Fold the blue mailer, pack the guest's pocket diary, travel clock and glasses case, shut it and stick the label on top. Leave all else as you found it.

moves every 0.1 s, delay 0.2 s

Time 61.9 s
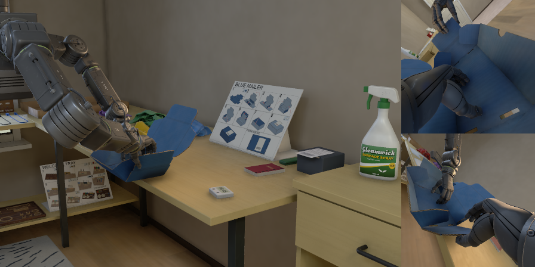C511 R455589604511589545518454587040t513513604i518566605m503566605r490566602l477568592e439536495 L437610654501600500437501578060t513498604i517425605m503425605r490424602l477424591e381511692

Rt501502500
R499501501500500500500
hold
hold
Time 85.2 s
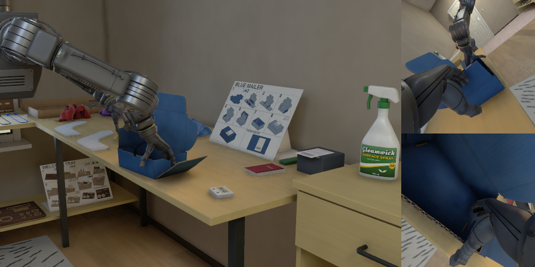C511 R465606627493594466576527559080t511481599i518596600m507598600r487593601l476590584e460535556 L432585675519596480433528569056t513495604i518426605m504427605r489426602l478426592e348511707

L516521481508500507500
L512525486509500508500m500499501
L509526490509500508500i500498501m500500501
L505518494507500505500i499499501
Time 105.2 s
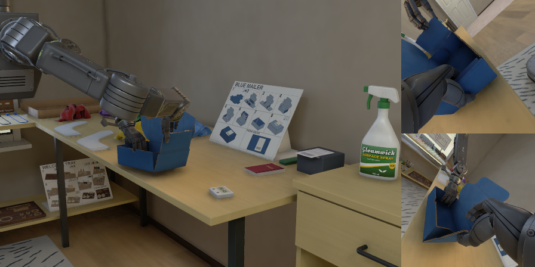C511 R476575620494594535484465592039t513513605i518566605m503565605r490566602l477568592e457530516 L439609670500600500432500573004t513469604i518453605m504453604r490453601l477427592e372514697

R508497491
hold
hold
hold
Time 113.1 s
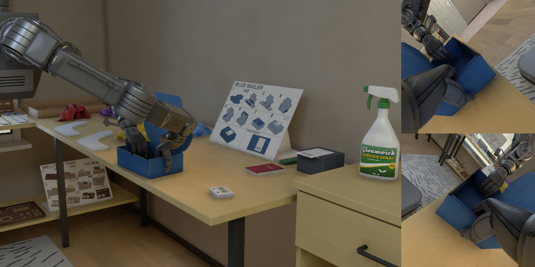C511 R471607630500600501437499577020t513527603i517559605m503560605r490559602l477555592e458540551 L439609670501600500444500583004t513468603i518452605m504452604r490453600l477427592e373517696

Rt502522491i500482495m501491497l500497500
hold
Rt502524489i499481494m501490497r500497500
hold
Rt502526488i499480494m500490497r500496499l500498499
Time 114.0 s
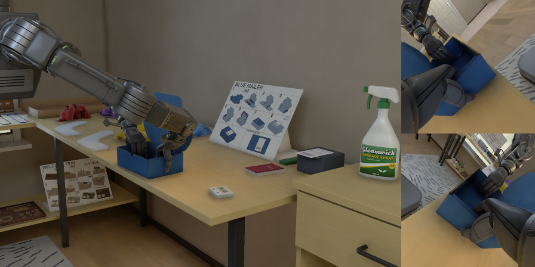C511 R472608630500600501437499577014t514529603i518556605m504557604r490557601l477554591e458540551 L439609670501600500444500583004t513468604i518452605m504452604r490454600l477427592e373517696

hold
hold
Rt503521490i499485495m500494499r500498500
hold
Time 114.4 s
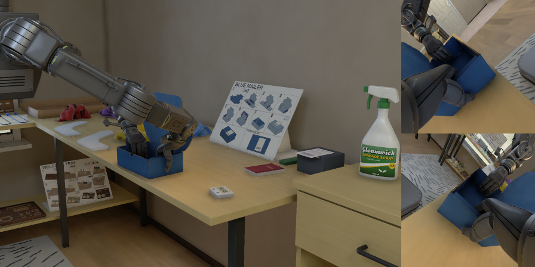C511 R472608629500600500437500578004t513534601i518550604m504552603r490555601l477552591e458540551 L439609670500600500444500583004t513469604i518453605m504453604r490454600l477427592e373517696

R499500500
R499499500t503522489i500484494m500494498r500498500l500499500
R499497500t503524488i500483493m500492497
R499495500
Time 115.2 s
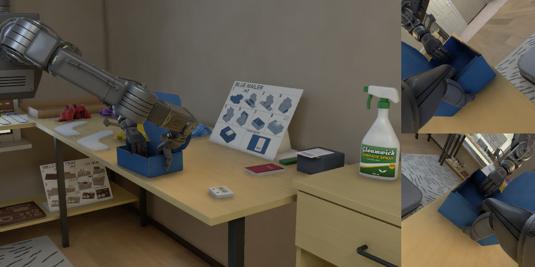C511 R472606629500600500437500578004t513534602i518550605m503551605r490552601l477552591e459539550 L439609670500600500444500583004t513469604i518453605m504453604r490454600l477427592e373517696

R499507499507500505500t503522489i499484494r500497499
R498513499513501510500t501510496i499493498m500496499r500499500
R499514498515501512500t500499500i500501500m500501500r500501500l500501500
R500511497512500509500r500502500
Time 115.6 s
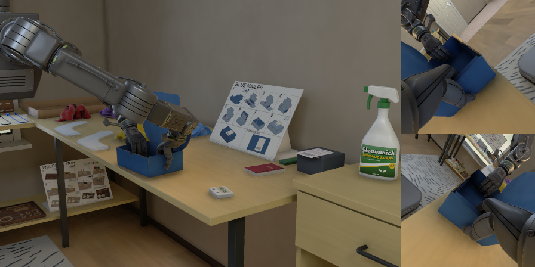C511 R472607629497600504437495577004t513534602i518550605m503550605r490551602l477552591e458542550 L439609670500600500444500583004t513469604i518453605m504453604r490454600l477427592e373517696

R501510496507500505500t500499500i500503500m500503500r500503500l500502500
R502506496t500499500i500503500m500503500r500503500l500502500
R503505495498501499500t500498500i500504500m500504500r500504500l500503500
R503505495495501497500t500488500i500509500m500509500r500509500l501509500
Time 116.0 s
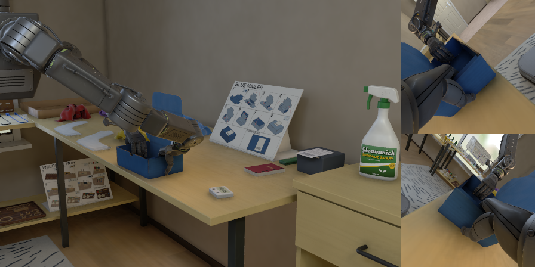C511 R472610629487598517438478575009t513530603i518552605m503552605r490553602l477554592e455545550 L439609670501600500444500583004t513469604i518453605m504453604r490454600l477427592e373517696

R503504495494501496500t500485501i500510500m500510500r500510500l501510500
R502504496494501497500t500488501r500507500l501510500
R501503497495501498500l501507499
Rt500497501
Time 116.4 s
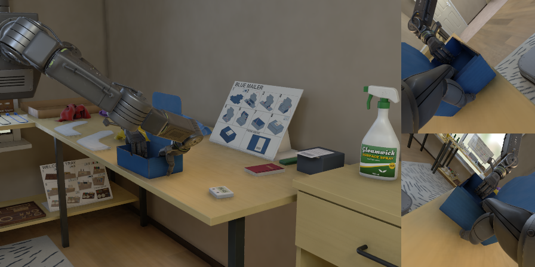C511 R473610628491599513437484576030t512519604i518561605m503562605r490563602l477565592e456544550 L439609670501600500444500583004t513469604i518453605m504453604r490454600l477427592e373517696

Lt501476489i498518491m500503499r501506497
Rt500497501l500499500
hold
hold
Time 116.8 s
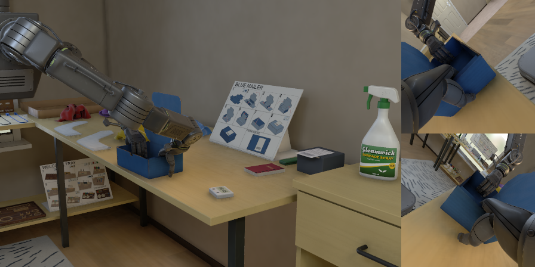C511 R473610628493599510437488577034t512517604i518563605m503564605r490564602l478571591e457543550 L439609670500600500444500583004t513469604i519453605m504453604r490454600l477427592e373517696

Rt501496500l500498501e506491502
Rl500497501e511483504
Rt501495500l500496501e513477505
Rl500496501e513475507
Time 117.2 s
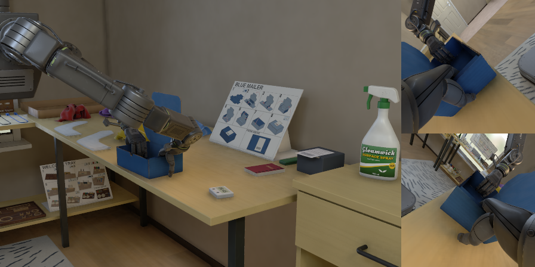C511 R473610628493599510437488577035t512516604i518563605m503564605r490564602l477569591e458540550 L439609670500600500444500583004t514470604i520453605m504453604r490455599l477427592e373517696

Re512475509
Rl500498500e511476511
Rt500497501l500498500e509477512
Re508478514
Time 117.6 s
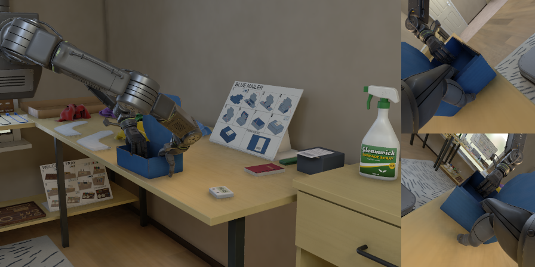C511 R473610628493599510437488577036t513515604i518563605m503564605r490564602l477566592e463532553 L439609670500600500444500583004t514469604i520453605m504453604r490455599l477427592e373517696

Re506479515
Rt500492500i500505500m501504500r500505500l500503500e504482514
Rt500485499i500511500m501510500r500510500l499509500 Lt501476489i497519490
R501503497t500477498i500515500m500515500r500514500l498517497
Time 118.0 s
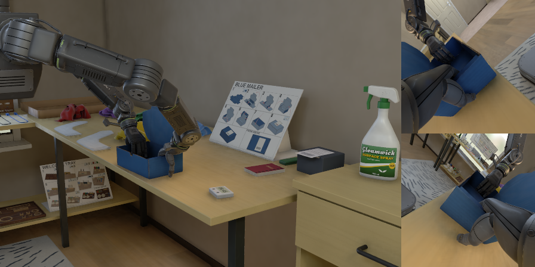C511 R473610628493599510437488577037t513515605i518564605m503565605r490565602l477565592e465524557 L439609670501600500444500583004t514469604i520453605m504453604r490455599l477427592e373517696

Rt501471496i500517500m500517500r500514500l500518494
Rt501471493i500514500m500516500r500517500l499517491 Li500517491
Rt501479493m500511500l500512492
R500499498t500497499i500505499l501509494
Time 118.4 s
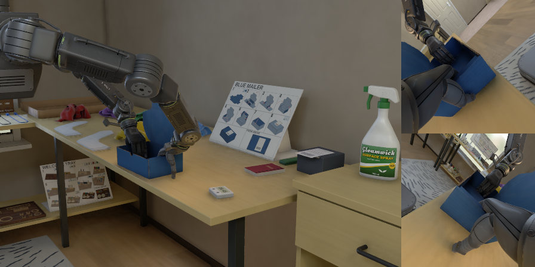C511 R473610628493599509437488577080t514487602i518584605m503584605r490583602l476585587e465523558 L439609670500600500444500583004t513469604i516453605m504453604r490455599l477427592e373517696

R499488498t499507503l501507495
R499475498t499510505l500504497
R499460499t499508503l500498501
R499451499500501500500l500495504
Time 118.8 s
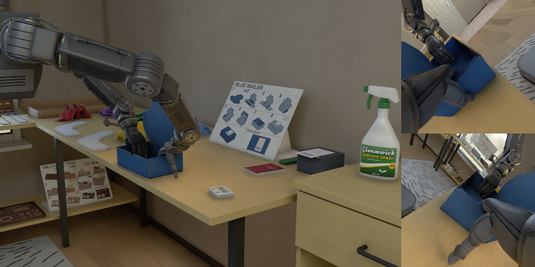C511 R473606628493599510438488577080t513485601i518589604m503589605r490590602l477594581e466520556 L439609670500600500444500583004t513469604i517453605m504453604r490455599l477427592e373517696

R498445500502504501500t500502501l499495503
R496445501504509501500l499497502
R494453503509518501500l500498501
R491461504512525501500l500499501
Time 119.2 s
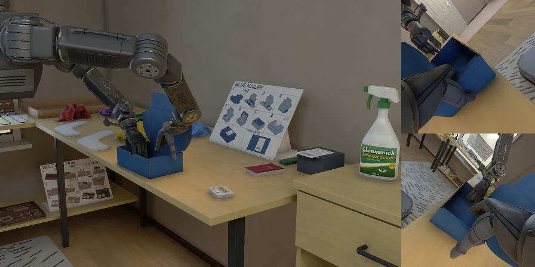C511 R473588628493599512442486580080t513490603i518589604m503589605r490590602l476589585e469506549 L439609670500600500444500583004t513469604i517453605m504453604r490455599l477427592e373517696

R490468505514529502500
R489470505514530502500
R489472506515530502500
R489472506515530501500
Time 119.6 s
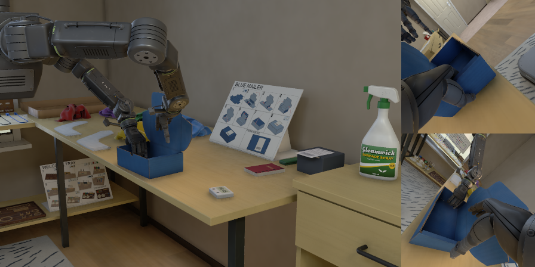C511 R470574630499596528471472592080t513490603i518589604m503589605r490590602l476588586e469499536 L439609670500600500444500583004t513469604i517453605m504453604r490455599l477427592e373517696

R489472506515531501500
R489472507514531501500
R489472508514531501500
R492471513514529501500
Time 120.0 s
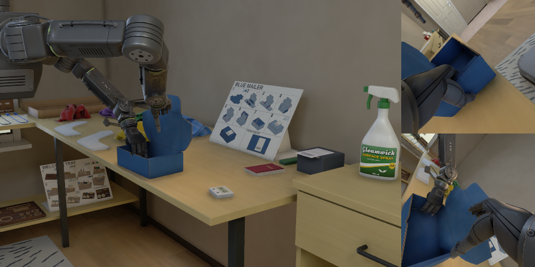C511 R467563633511589543507456589080t513490603i518589604m503589605r490590602l476588586e468499529 L439609670500600500444500583004t513469604i517453605m504453604r490455599l477427592e373517696

R498470525512526500500
R506472538508521501500
R515478548503513501500
R521488550499506502500e503486549
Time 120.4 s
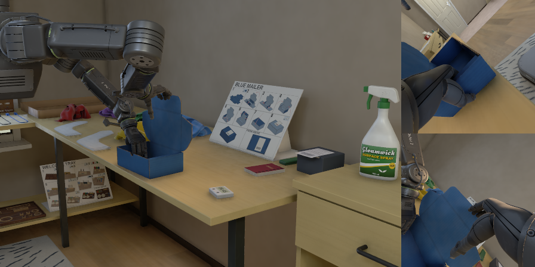C511 R466552641525583550536444575080t513490603i518589604m503589605r490590602l476588586e469501535 L439609670500600500444500583004t513469604i517453605m504453604r490455599l477427592e373517696

R523503542494502503500e500486545
R523516531491501505500e498487540
R522525521489500506500
R519525514490500505500
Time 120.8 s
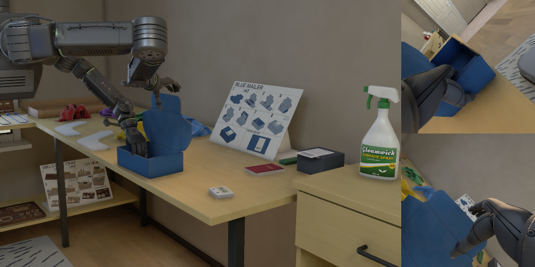C511 R474552656524587544542450576080t513490603i518589604m503589605r490590602l476588586e470497551 L439609670500600500444500583004t513469604i517453605m504453604r490455599l477427592e373517696

R511517508
hold
hold
R499501499500500500500
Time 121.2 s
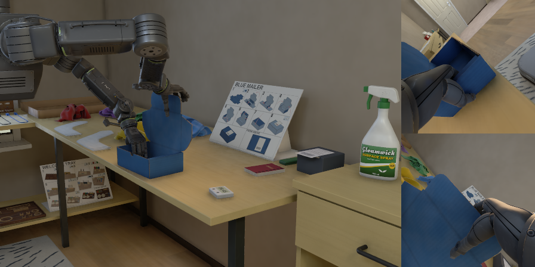C511 R479559660520591536545459580080t513490603i518589604m503589605r490590602l476588586e469496558 L439609670500600500444500583004t513469604i517453605m504453604r490455599l477427592e373517696

hold
R500501500
hold
hold
hold
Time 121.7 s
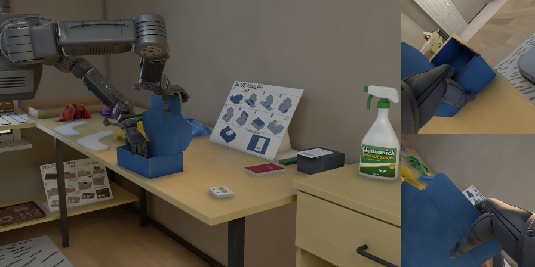C511 R479559660520591536545459580080t513490603i518589604m503589605r490590602l476588586e469497558 L439609670500600500444500583004t513469604i517453605m504453604r490455599l477427592e373517696

hold
hold
R499501498
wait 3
R499508500500499500500
